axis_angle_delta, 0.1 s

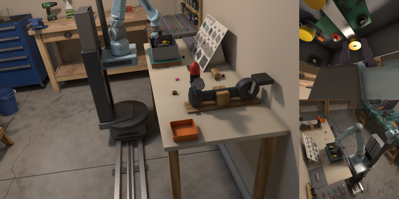R 346 -190 950, -1 1 -100, -35 -94 0, 24. Base. Camera 225 -1924 1539, 1 85 -52, 99 -7 -11

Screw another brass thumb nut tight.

position: 0.5 -0.4 0.0; rotation: -0.04 0.01 -1.00 26.7; gripper: 0.0
